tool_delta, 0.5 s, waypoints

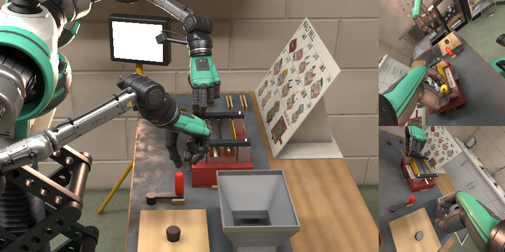R -7 655 1030, 0 100 0, 80 0 60, 18, tips 15 31 124, 23 63 125, 6 64 125, -10 40 66, -21 39 60. L 23 711 1369, -1 100 -1, -13 1 99, 31, tips 15 -24 124, 24 -70 125, 6 -70 125, -10 -40 66, -21 -40 60. Base. Camera 858, 0 49 87, 100 0 0

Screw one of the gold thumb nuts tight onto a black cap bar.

R500500500500500500501t500501500r500500500l499500500 L502499500501501407501t500500500i500500500m500500500r500500499l499500500 B500500500
